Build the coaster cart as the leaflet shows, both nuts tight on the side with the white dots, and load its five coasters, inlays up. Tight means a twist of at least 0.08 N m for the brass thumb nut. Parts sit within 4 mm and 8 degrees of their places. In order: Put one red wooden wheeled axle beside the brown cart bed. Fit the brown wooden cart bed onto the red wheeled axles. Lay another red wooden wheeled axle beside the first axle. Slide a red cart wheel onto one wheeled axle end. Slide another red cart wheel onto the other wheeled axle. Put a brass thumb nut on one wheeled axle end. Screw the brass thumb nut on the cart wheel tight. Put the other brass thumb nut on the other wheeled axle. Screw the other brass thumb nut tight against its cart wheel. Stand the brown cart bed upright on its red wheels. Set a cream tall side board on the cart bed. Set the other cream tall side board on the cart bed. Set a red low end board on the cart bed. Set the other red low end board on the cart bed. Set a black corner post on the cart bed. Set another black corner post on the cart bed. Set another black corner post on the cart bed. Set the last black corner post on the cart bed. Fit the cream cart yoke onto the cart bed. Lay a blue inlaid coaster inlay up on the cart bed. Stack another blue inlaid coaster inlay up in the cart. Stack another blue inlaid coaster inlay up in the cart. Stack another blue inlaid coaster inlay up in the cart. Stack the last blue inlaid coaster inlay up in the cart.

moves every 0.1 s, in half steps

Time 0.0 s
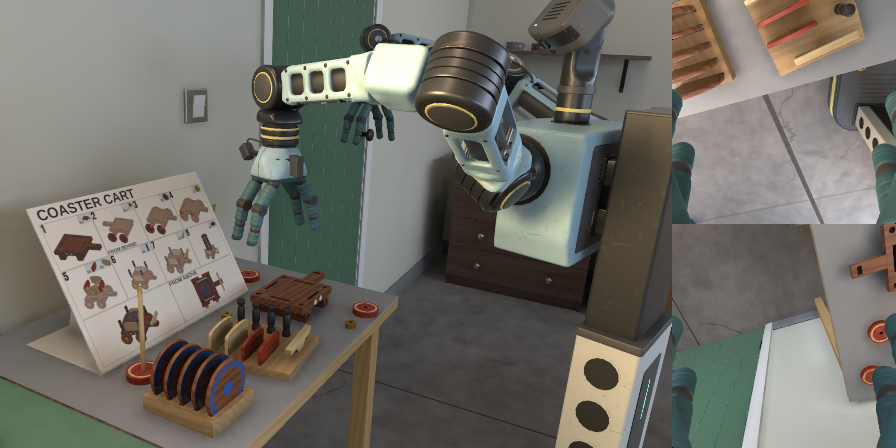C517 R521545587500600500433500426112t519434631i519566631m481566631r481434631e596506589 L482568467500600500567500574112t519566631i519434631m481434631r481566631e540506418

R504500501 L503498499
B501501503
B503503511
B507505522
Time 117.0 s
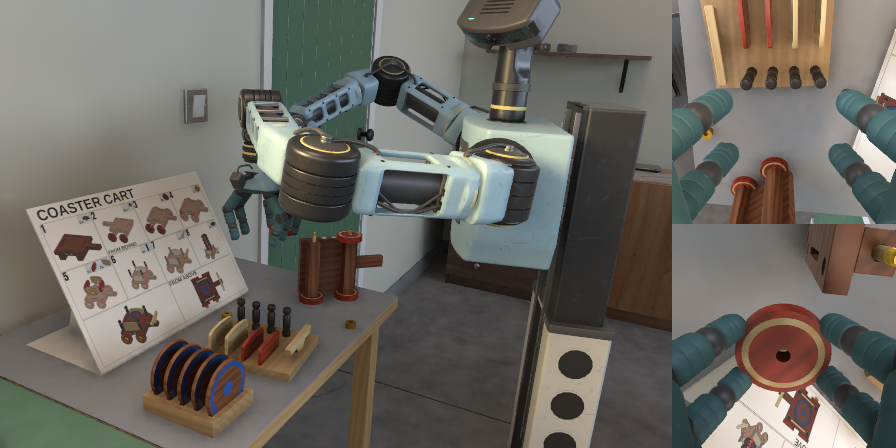C517 R477591549499600500542501409041t519471631i519528631m481528631r481472631e533511596 L471579491500600500405500532058t519537630i519463631m481463631r481537631e500536421

R560450449499526497500t500509498i501487497m501486496r501513497
R543470464499518497500t499510498i501485496m501484496r501515496
R525486481t499509498i501486496m501485496r501515496
Rt499508498i501486496m501486496r501514496
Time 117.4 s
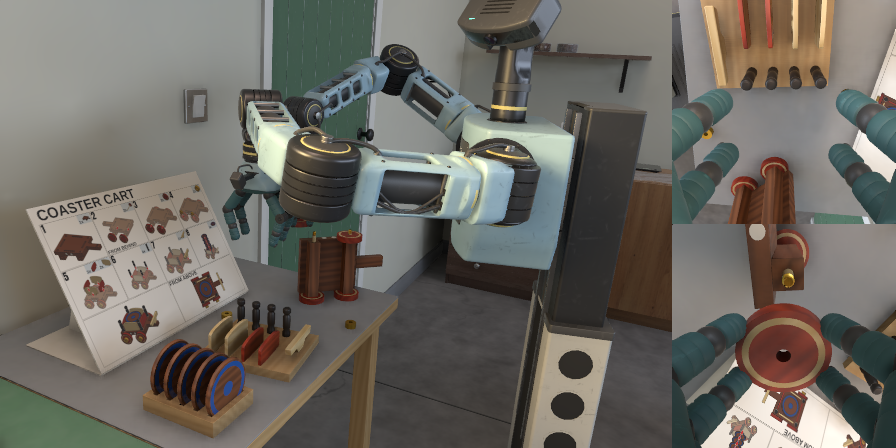C517 R485584542500600500531501405040t519472631i519528631m481528631r481472631e536506594 L471578490500600500405500532058t519537630i519463631m481463631r481537631e500536421

Ri501487497m501486496r501514497
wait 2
Rt499509498i501486497m501485496r501515496
Ri501485497m501485496r501516496
Ri501485497m501484496r501516496
R500498500i501485496m501484496r501515496
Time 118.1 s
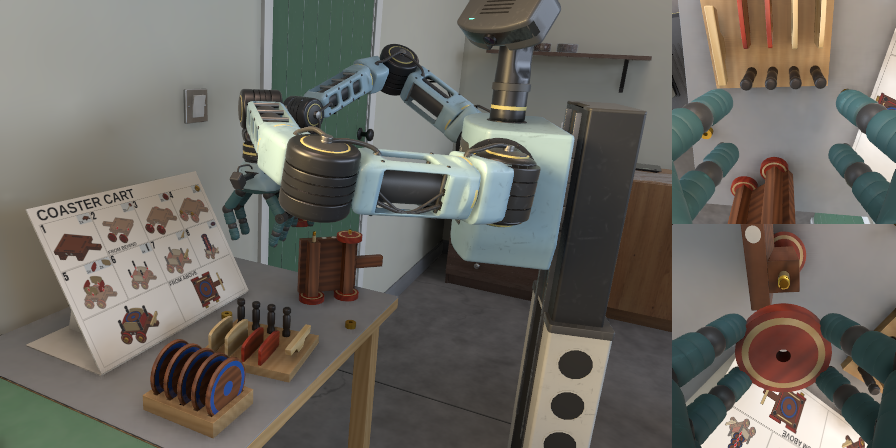C517 R485584542500600500531500405040t519472631i519528631m481528631r481472631e536506594 L471579490500600500405500532058t519537630i519463631m481463631r481537631e500536421

Ri501486496m501485496r501515496
Ri501486496m501485496r501515496
Ri501486496m501485496r501515496
Ri501486497m501485496r501515496
R507500500499500502500i501486497m501485496r501515496
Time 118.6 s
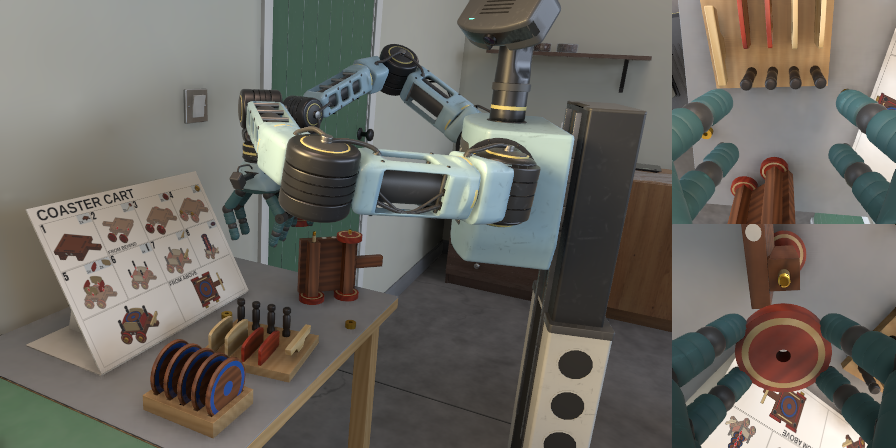C517 R485584542501600500531500405040t519472631i519528631m481528631r481472631e535506594 L471579490500600500405500532058t519537630i519463631m481463631r481537631e500536421

R526508508496500509500i501486497m501485496r501515496
R548516515494500516500i501486496m501485495r501515496
R557524516493500517500i502486496m501485495r501515496
R549524513494500513500i502486497m502485496r502515496 L504498501500500500500
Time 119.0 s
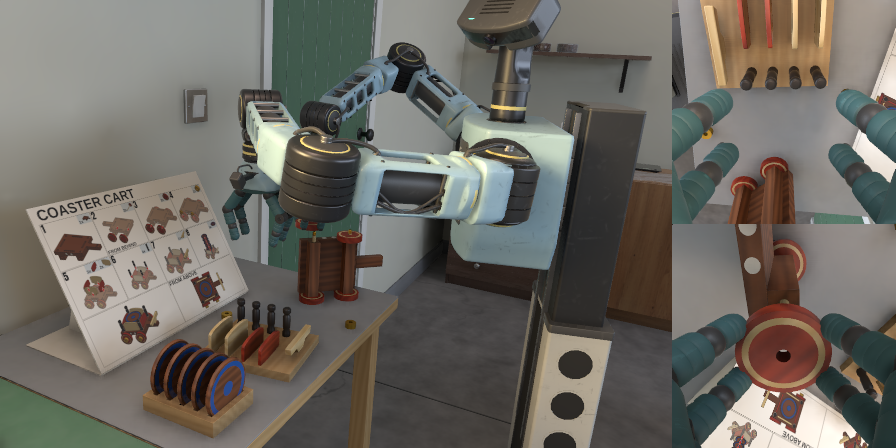C517 R491587544492600497531500405040t519472631i519528631m481528630r481472631e541505600 L471578491500600500405500532058t519537630i519463631m481463631r481537631e500536421

R532524507496500507500i502485496m502484496r502516496
R515522503t499510498i502484496m502483496r502517496
R506522502i502484496m502483496r502517496
R502518501i502484496m502483496r502517496
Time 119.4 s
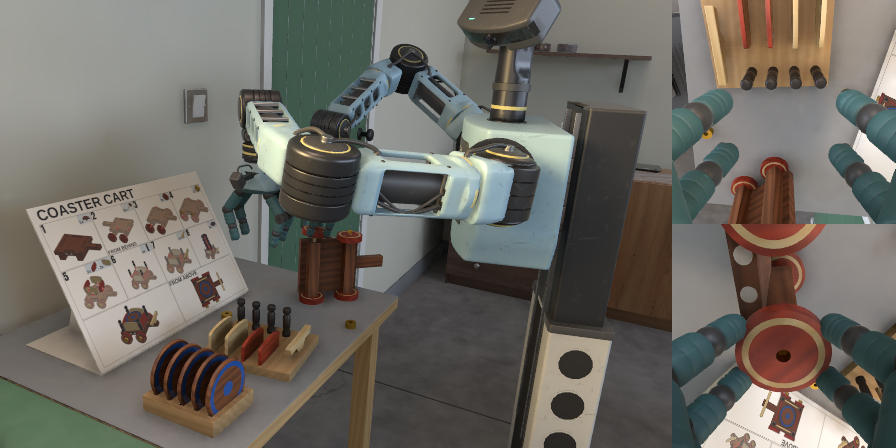C517 R494591544490599496531499405040t519472631i519528631m481528630r481472631e542505602 L471579490500600500405500532058t519537630i519463631m481463631r481537631e500536421

R503512499i502484496m502483495r502517495
Ri502485496m502484495r502516495
Rt499509498i502485497m502484496r502516496
Ri502485496m502484496r502516496
Rt499510498i502485496m502484495r502516496
R502500501i502484496m502483495r502516496
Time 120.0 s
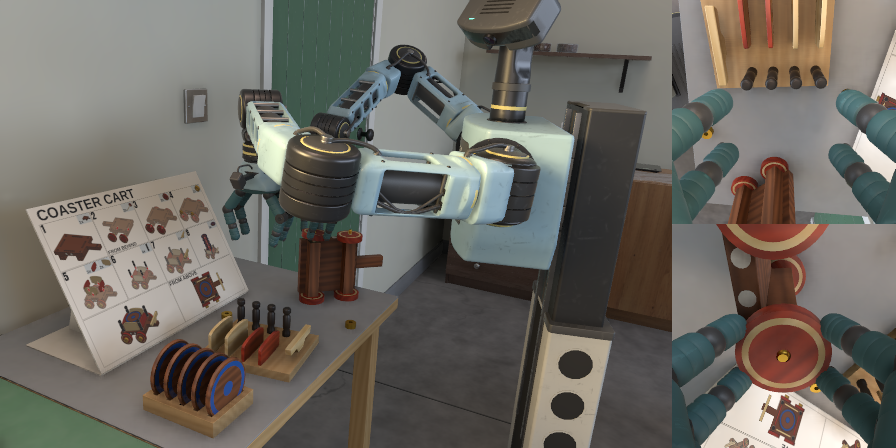C517 R494592544490599496531499405040t519472631i519528631m481528630r481472631e542506602 L471579490500600500405500532058t519537630i519463631m481463631r481537631e500536421

R499508502504500491500i502484496m502483495r502517496
R496516499508500481500t499507498i501488497m501487497r501513497
R497514498508500481500t500502499i500496499m500496499r500504499 L502500501
Rt500499500i500501500m500501500r500499500
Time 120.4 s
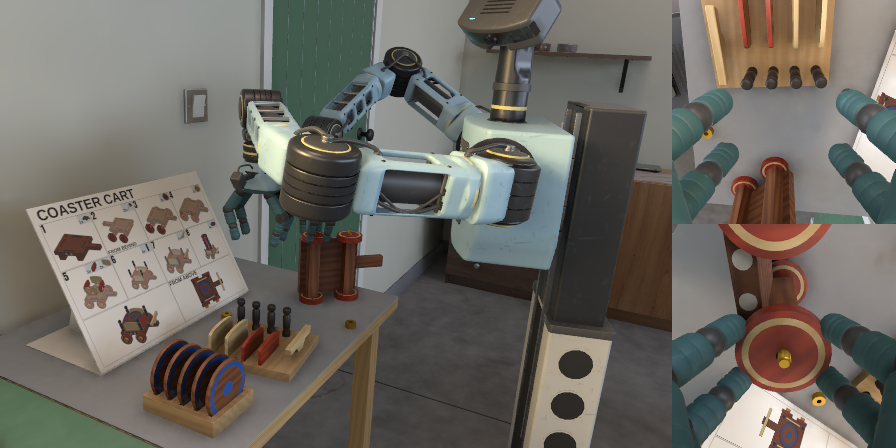C517 R493594544498600499531500405041t519471630i519528631m481528630r481471631e538507599 L471579490500600500405500532058t519537630i519463631m481463631r481537631e500536421

R503502499502500497500t500497500i500503500m500503500r500497500
Rt500495500i500505500m500505500r500495500
Rt500493500i500508500m500508500r500493500
Rr500494500
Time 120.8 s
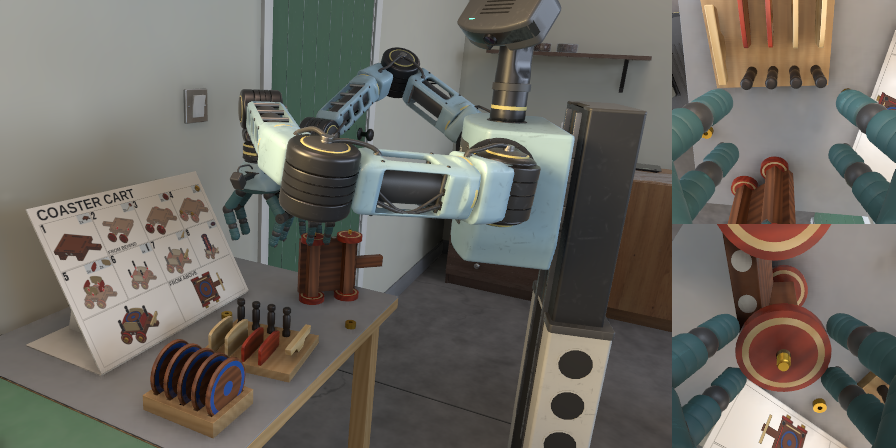C517 R493595544500600500531500405051t519466630i519533631m481533630r481467631e537508598 L471579491500600500405500532058t519537630i519463631m481463631r481537631e500536421

Ri500504500
Rm500502500
hold
Rt500500501
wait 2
R502474501m500500501 L523504513500494500500
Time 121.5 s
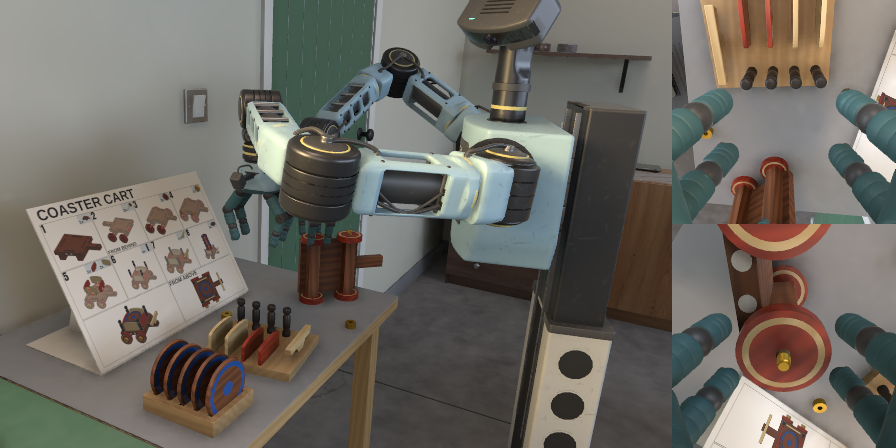C517 R493595544500600500531500405058t519463631i519537631m481537630r481463631e537508598 L471579491500600500405500532058t519537630i519463631m481463631r481537631e500536421

R502450501 L545510526500486500500t499499500i500502500m500502500r500498500
R502430501 L569530541500476500500i500501500m500501500r500499500
R505426503498500499500e523476506 L583550548500470500500
R508436513488500497500 L589566554500466500500t500493500i500510499m500510499r500490499
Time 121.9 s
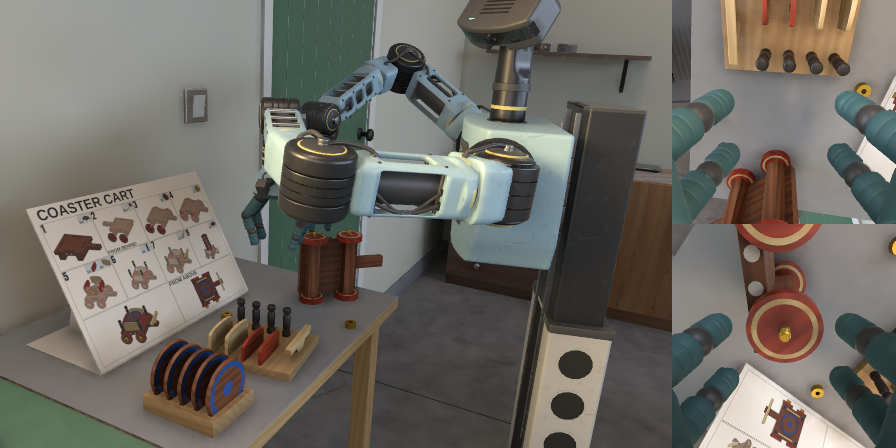C517 R494585545500600500531500405058t519463631i519537631m481537631r481463631e541504600 L480583496500600500402500520056t518536630i519464631m481464631r481536631e499538423

R512454525474500492500 L589572554500464500500t500495500i500505500m500505500r500495500
R519480539463498487500 L589576554501464498500t500498500i500501500m500501500r500499500
R523500549458498487500 L589578554501466498500t500492499i500512498m500512498r500488498
R525516553457498486500 L587580553501466498500t500496501i500503501m500503501r500497501
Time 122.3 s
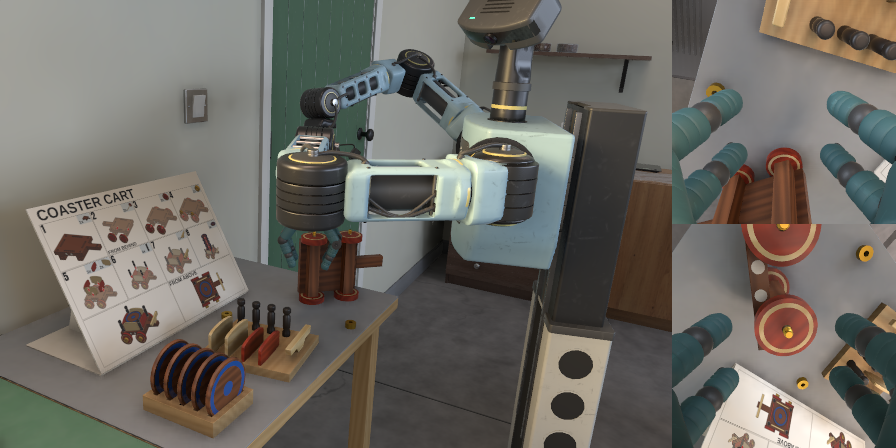C517 R496580550506598481531480407058t519463631i519537631m481537631r481463631e548509611 L495596506500600500400500499045t518531630i519470630m481470630r481530630e497543430

R526526551457500486500t500501499i500498500m500498499r500502500 L585582549500466500500t500492499i500512498m500512498r500488498
R524534550458500484500t500501500i500499501m500499500r500501501 L582582547500464500500t500499501i500500501m500500501r500500501
R526538548458500484500 L575580543501466498500t500492498i500512497m500512497r500488497
R526542548460498485500 L560572533501472498500t500501501i500497501m500497501r500503501
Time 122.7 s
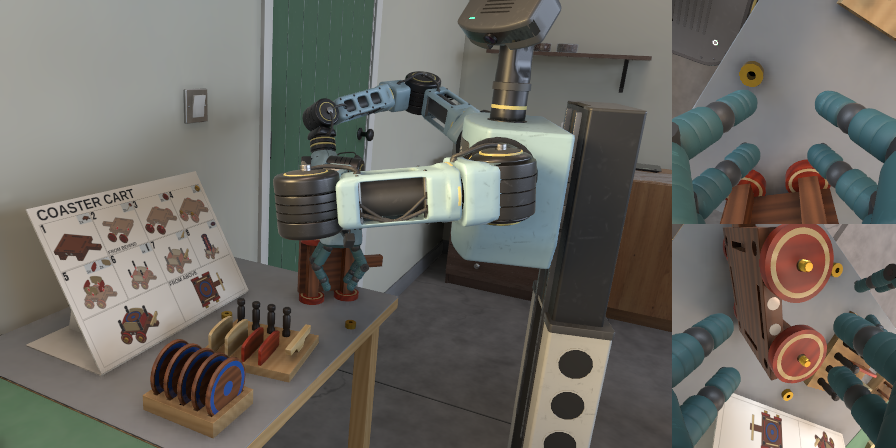C517 R500585558514589457528454416056t519464631i519536631m481536631r481464631e556521622 L509611515500600499402500478030t518524630i519478630m481478630r481522630e496551440

R525542545458498487500t500501500i500498500m500498500r500502500 L543558522501480498500i500496501m500496501
R526544544458498487500t500505499i500493499m500493499r500507499 L524536511
R526546541458500484500t499500500i500499500m500499500r500501500
R526548541458500484500t499500500 L503504499502498501500
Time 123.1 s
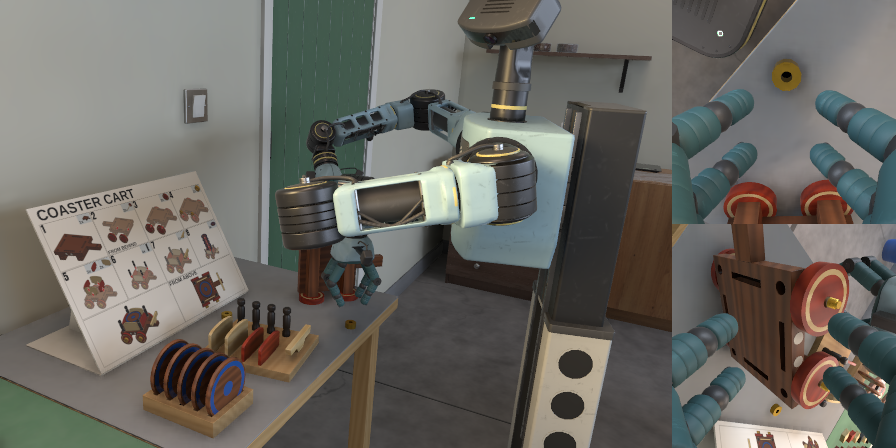C517 R505592566522573436524432431050t519466631i519532631m481533631r481467631e562531627 L514619518500600499405500470035t518526631i519475631m481475631r481525631e496556444

R527548539458498484500t500499500i500502500m500502500r500499500
R528550538457498486500
R529550536458500487500t500501500i500498500m500498500r500502500
R529552532460500485500t500501500i500499500m500499500r500501500
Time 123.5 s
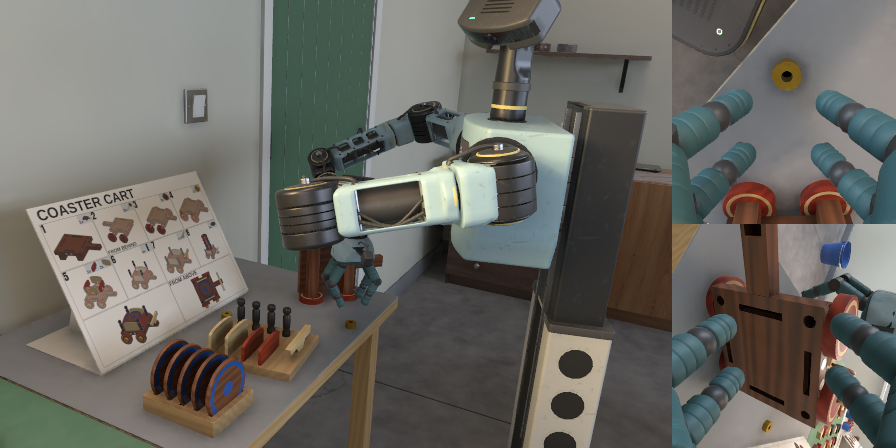C517 R509600573529552419517414451052t519465631i519534631m481534631r481466631e562539628 L514619518500600500405500469035t518526631i519474631m481474631r481525631e496556444

R532550528460500485500r500501500
R531552523458498484500t500501500
R532550517457500486500
R536548504457500486500
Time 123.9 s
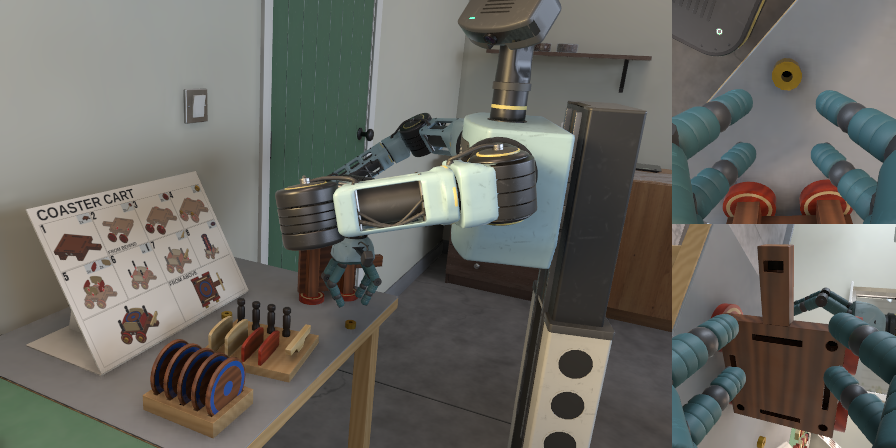C517 R514608577532530410510405472051t518466631i519533631m481534631r481467631e558548626 L514619518500600500405500469035t518526631i519474631m481474631r481525631e496556444

R537542491458500487500
R534532474466500487500
R528522466473498489500
R520510470484500494500
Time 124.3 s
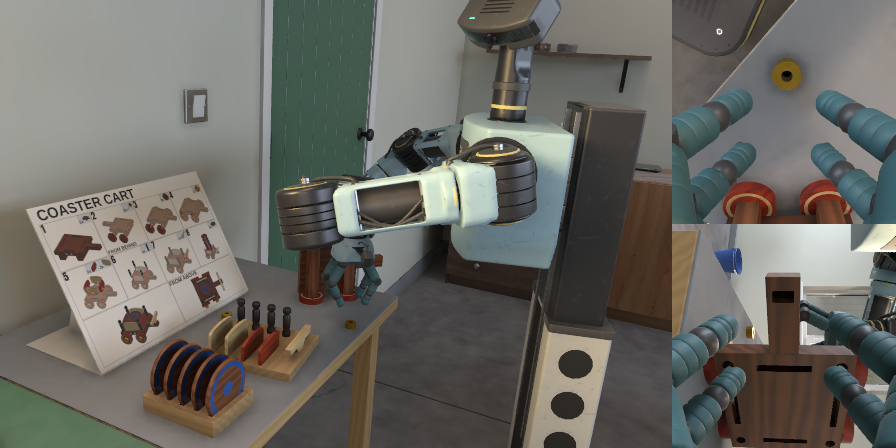C517 R520614575534503406501400497050t518467631i519533631m481534631r481467631e555558622 L514619518500600500405500469035t518526631i519474631m481474631r481525631e496556444

hold
R504500493498500499500
hold
hold
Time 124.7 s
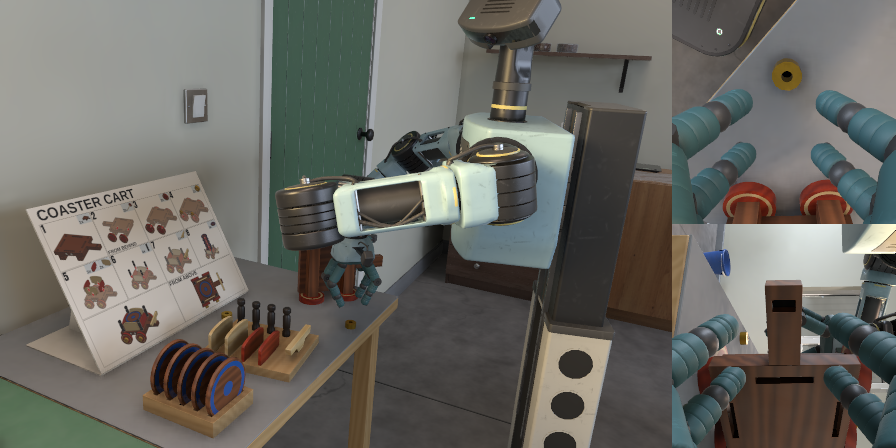C517 R521615573534499406499400500050t518467631i519533631m481534631r481467631e554559622 L514619518500600500405500469035t518526631i519474631m481474631r481525631e496556444

hold
hold
R502498497
L501500496
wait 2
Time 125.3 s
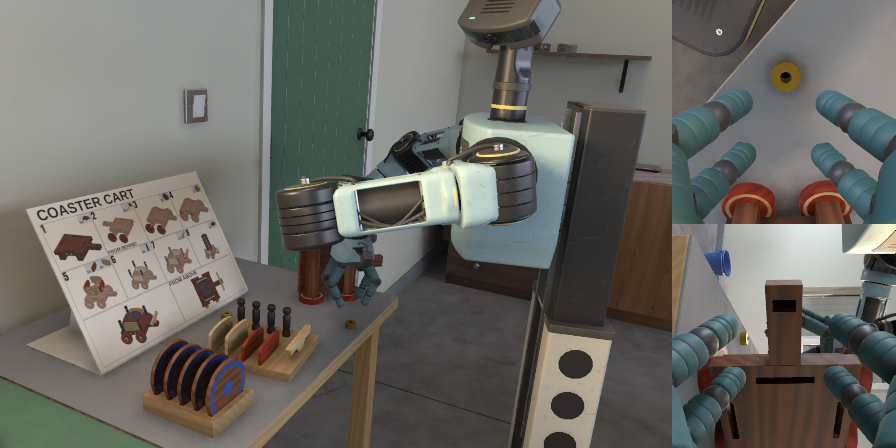C517 R521615573534500406499400500050t518467631i519533631m481534631r481467631e554559622 L514619518500600500405500469035t518526631i519474631m481474631r481525631e497556444

hold
hold
R508498477
R516496455
R521496444
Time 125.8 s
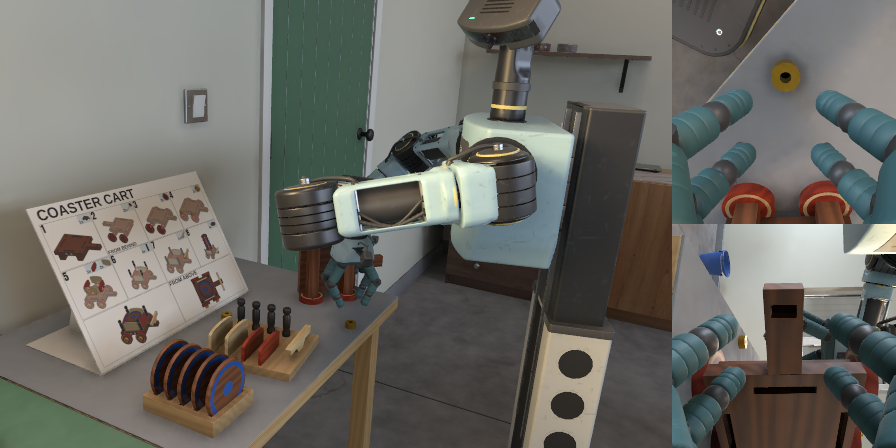C517 R522615570534499406499400500050t518467631i519533631m481534631r481467631e555559622 L514619518500600500405500469035t518526631i519474631m481474631r481525631e497556444

R520498448
R514498464
hold
R504498491
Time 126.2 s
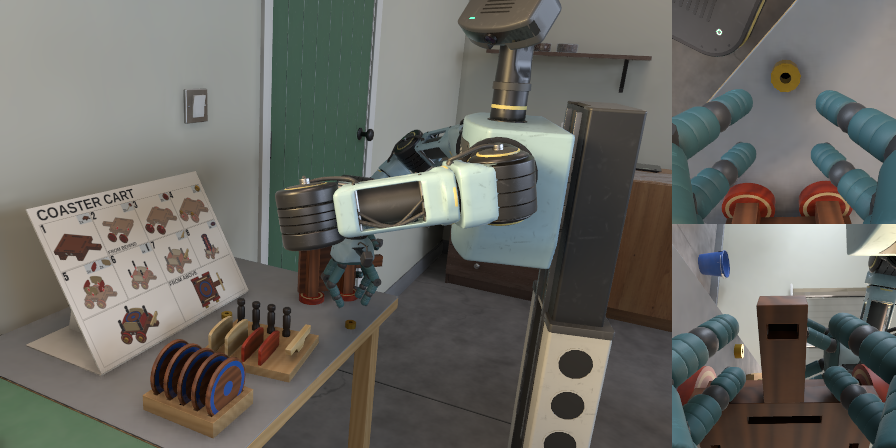C517 R524615563534500406499400500050t518467631i519533631m481534631r481467631e556558623 L514619518500600500405500469035t518526631i519474631m481474631r481525631e497556444

hold
hold
Rt500506500i500494500m500494500r500506500
Rt500512500i500488500m500488500r500512500
Rt500512500i500488500m500488500r500512500
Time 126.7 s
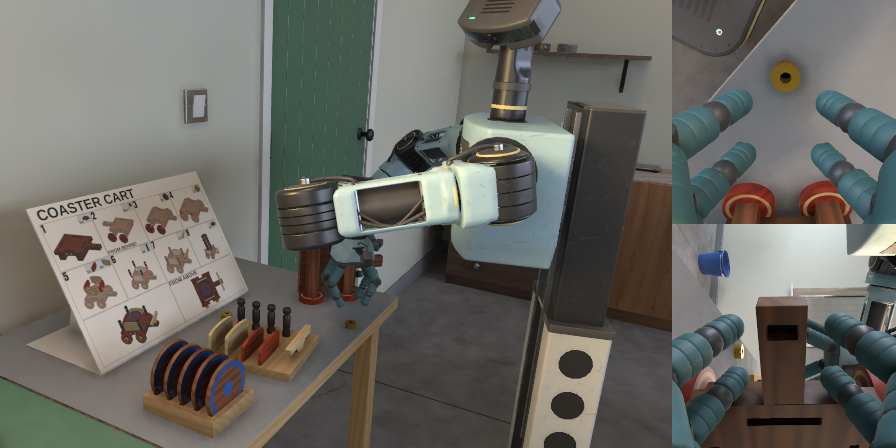C517 R525615562534500406499400500041t518472631i519529631m481529631r481471631e556558623 L514619518500600500405500469035t518526631i519474631m481474631r481525631e497556444

Rt500512500i500487500m500488500r500512500
Rt500503500i500497500m500497500r500503500
Rt500508497i500488496m500488496r500512496
Rt500518492i500473487m500473487r500527487
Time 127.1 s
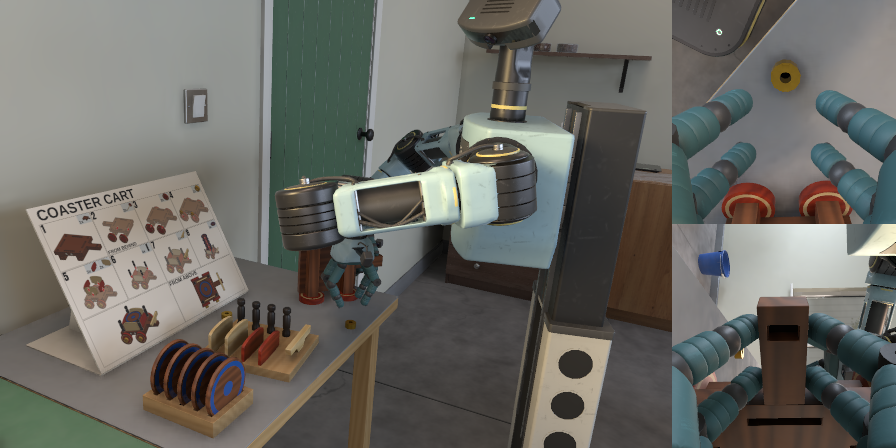C517 R525615562534500406499400500023t518480631i519520631m481520631r481480631e556558623 L514619518500600500405500469035t518526631i519474631m481474631r481525631e497556444

Rt500527486i500461475m500461476r500540475
Rt500527485i500461474m500461475r500539474
Rt500526486i500461475r500539475
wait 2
L502522497
L501544498
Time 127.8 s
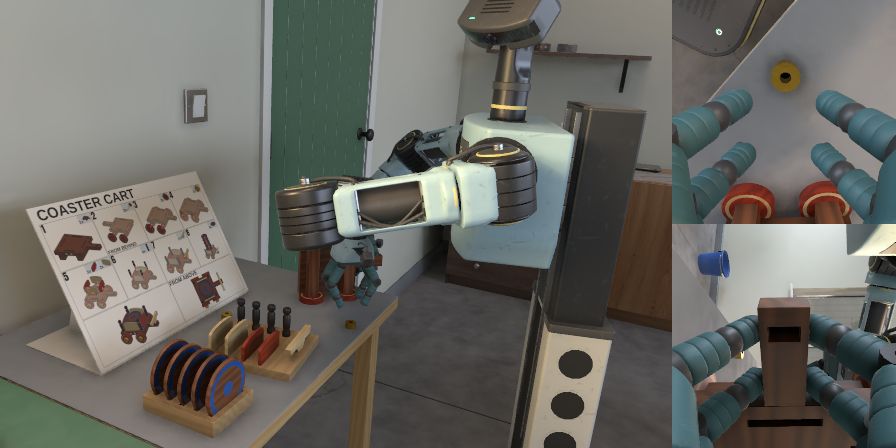C517 R525615562534499406499400500019t518483630i519518630m481518630r481483630e556558623 L514620518500600500405500469035t518526631i519474631m481474631r481525631e497556444

L501558498
L501556498
L502540497
L502522497
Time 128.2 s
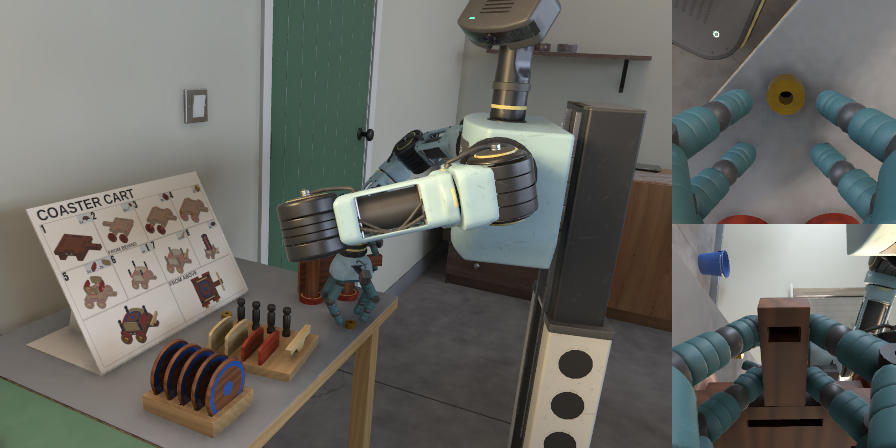C517 R525615562534499406499400500019t518483630i519518630m481518630r481483630e556558623 L514629518500600500405500469035t518526631i519474631m481474631r481525631e498560444

hold
hold
hold
Lt500488500i500512500m500511500r500489500
hold
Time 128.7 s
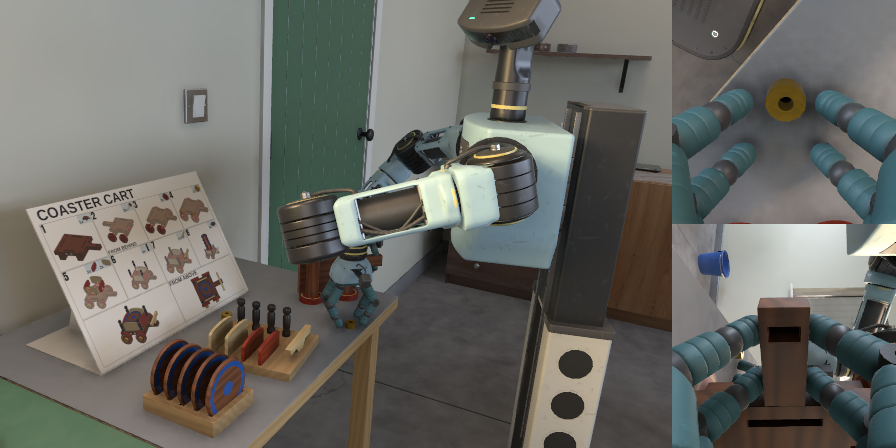C517 R525615562534499406499400500019t518483630i519518630m481518630r481483630e556558623 L514630518500600500405500469032t518524631i519476631m481476631r481524631e498561444

Lt500494500i500506500m500506500r500495500
Lt500495498i500507498m500507498r500493498
L501500498t500490495i500516493m500514494r500486494
Lt500484493i500524489m500522490r500478490
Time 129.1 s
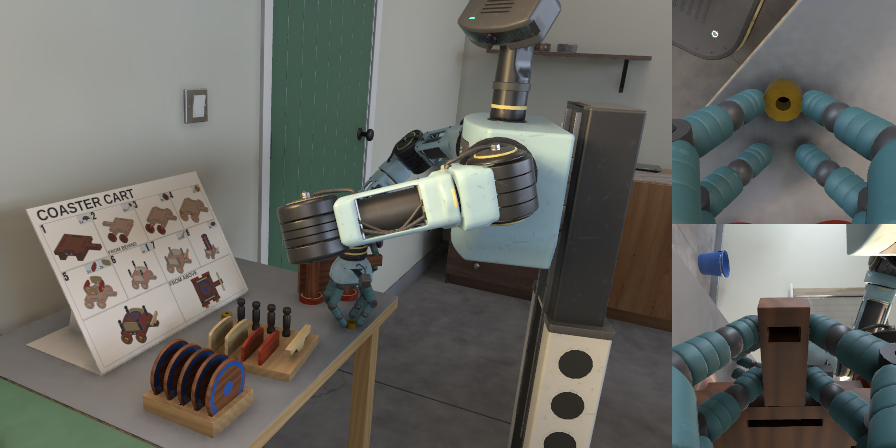C517 R525615562534499406499400500019t518483630i519518630m481518630r481483630e556558623 L514630518500600500405500469018t518517631i519482631m481485630r481515630e498561444

Li500524489
Lt500485494i500525488
hold
hold
L501482498
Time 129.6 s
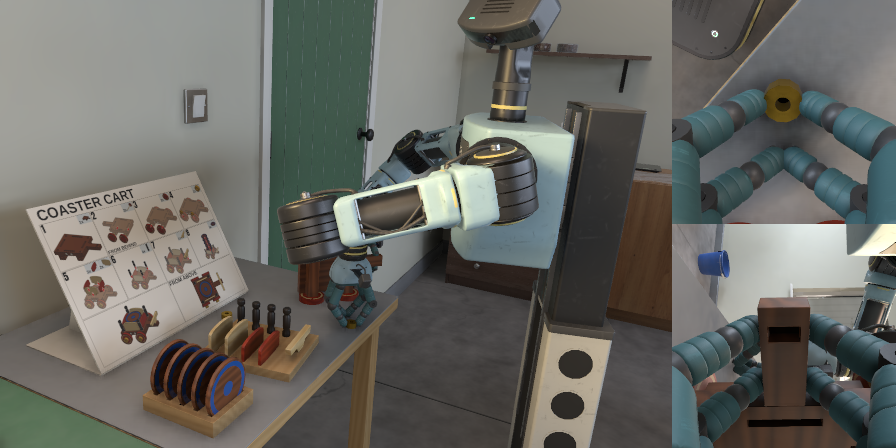C517 R525615562534499406499400500019t518483630i519518630m481518630r481483630e556558623 L514630518500600500405500469016t518515630i519483631m481494626r481506626e498561444

L501462498
L500434500500496500500
L495414504500490500500
L489396512500482500500
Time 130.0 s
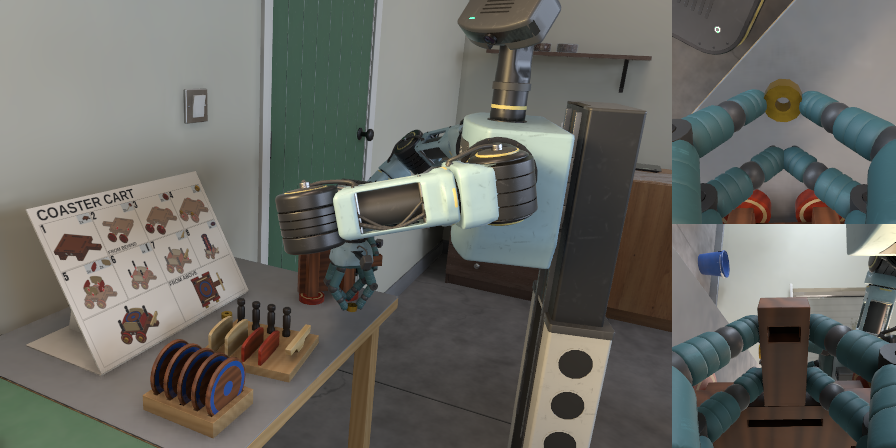C517 R525615562534499406499400500019t518483630i519518630m481518630r481483630e556558623 L513619518500600500406500466016t518515630i519483631m481494626r481506626e497557444

L480386523500476500500
L471384536500472500500
L462390547498472499500
L454398558498472499500
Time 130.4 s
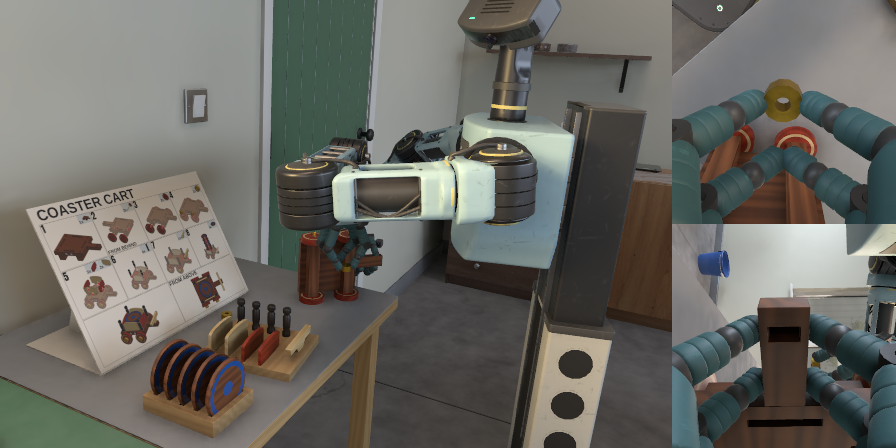C517 R525615562534499406499400500019t518483630i519518630m481518630r481483630e556558623 L509601524500600500412500453016t518515630i519483631m481494626r481506626e495549448

L445408569500472500500
L439420577502470501500
L434432581502470501500
Rt500525488 L432448584502470501500
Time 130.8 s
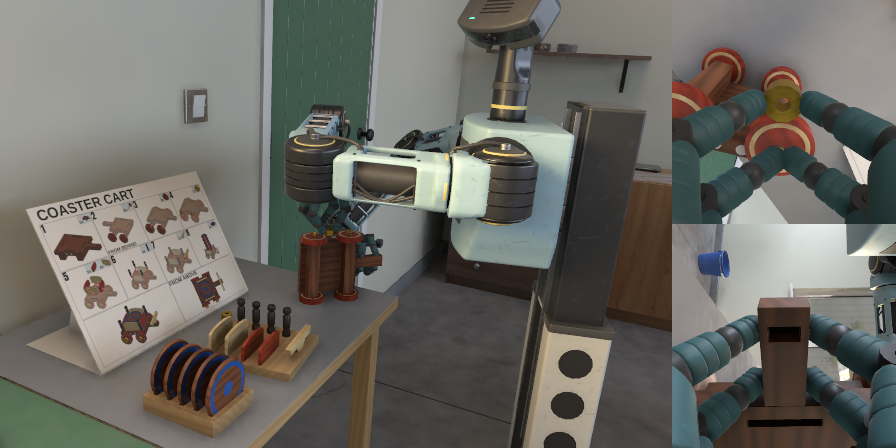C517 R525615562534499406499400500019t518483630i519518630m481518630r481483630e556558623 L497586538501600499422500437016t518515630i519483631m481494626r481506626e496541461

L434464581502472501500
L446488567502476501500
L460508545502482504500
L477514523502488504500
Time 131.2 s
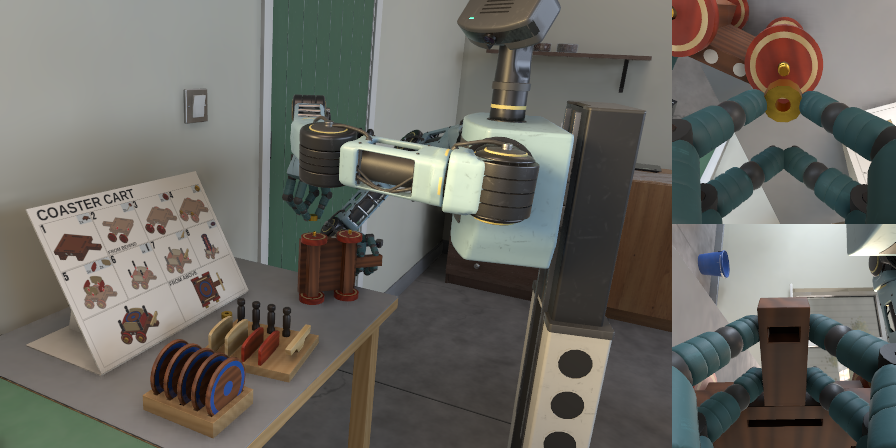C517 R525615563534499406499400500019t518483630i519518630m481518630r481483630e556558623 L488584550502600499432500427016t518515630i519483631m481494626r481506626e501538474

hold
hold
hold
hold
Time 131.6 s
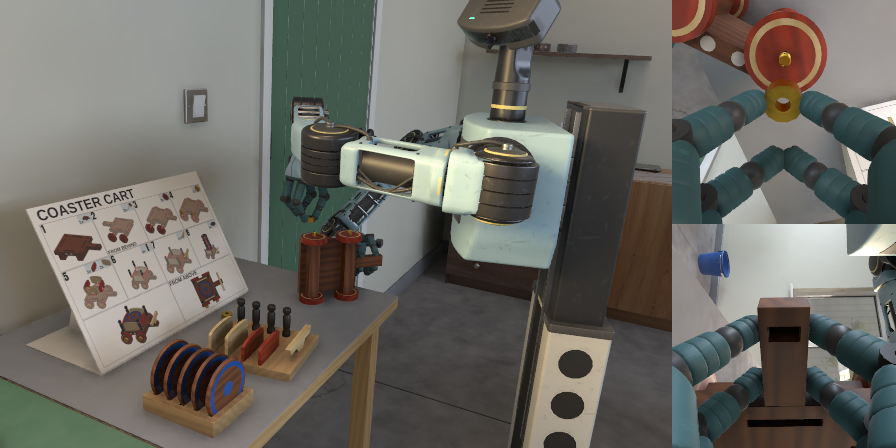C517 R525615562534499406499400500019t518483630i519518630m481518630r481483630e556558623 L487585550500600500433500426016t518515630i519483631m481494626r481506626e501539475

L512512489500500500500
L522522478
L520526477498500499500
L514522483
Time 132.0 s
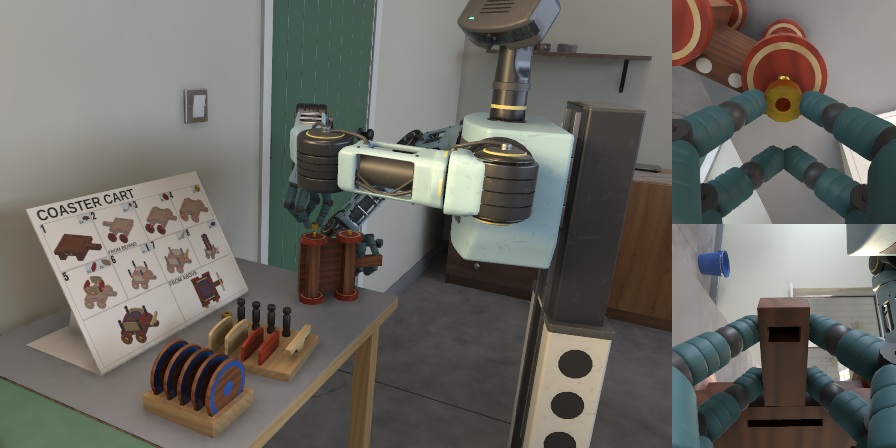C517 R525615562534499406499400500019t518483630i519518630m481518630r481483630e556558623 L489588548500600500433500426016t518515630i519483631m481494626r481506626e500540473

L507518493
L504514498
hold
L502504497
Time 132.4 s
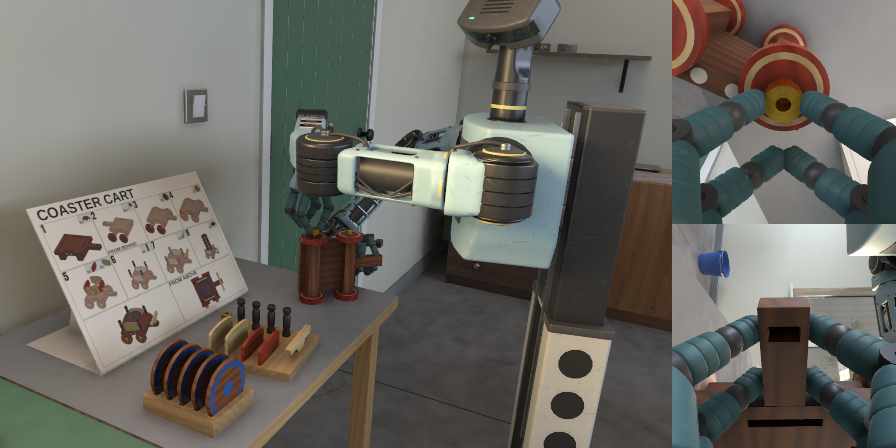C517 R525615562534499406499400500019t518483630i519518630m481518630r481483630e556558623 L490591548501600499433500426016t518516630i519483631m481494626r481506626e500542472

hold
hold
hold
L508500503500544500500
L513502506500590500500
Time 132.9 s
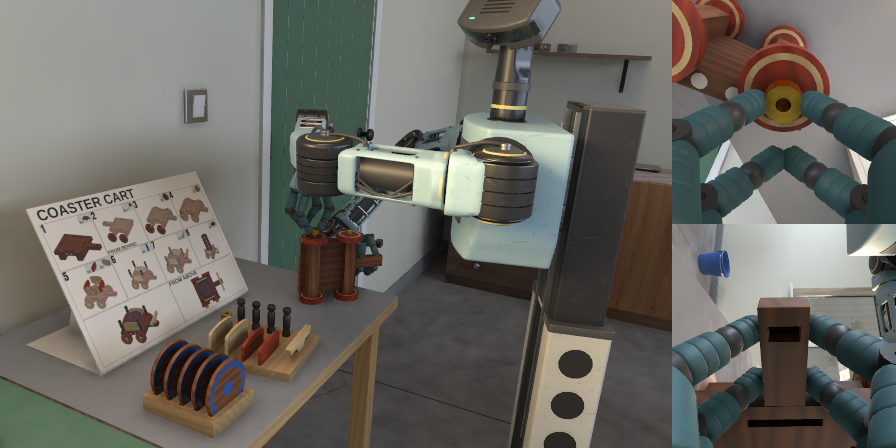C517 R525615562534499406499400500019t518483630i519518630m481518630r481483630e556558623 L490591548501600499424500435016t518516630i519483631m481494626r481506626e500542472

L519502508500624500500
L521502504500632500500
L524502499500634500500
L525502495500634500500
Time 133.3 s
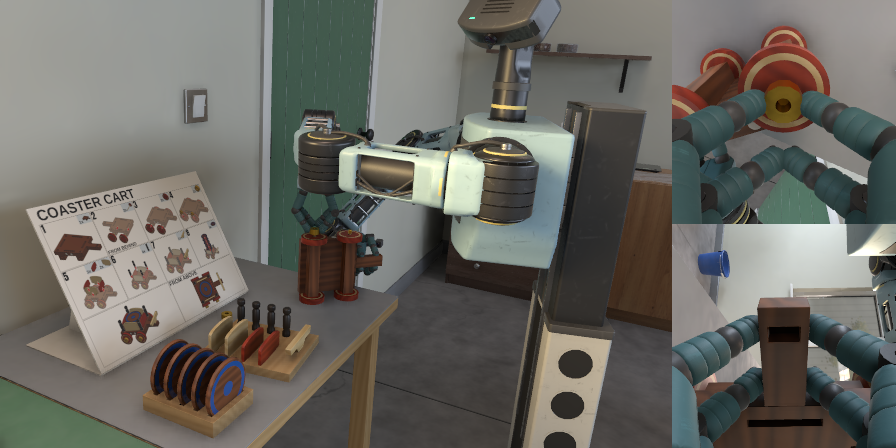C517 R525615562534499406499400500019t518483630i519518630m481518630r481483630e556558623 L493591549500600498400500497016t518516630i519483631m481494626r481506626e501541474

R501498498 L523502491501636498500
L521502487501636498500
L518502483501636498500
L516502479502634501500
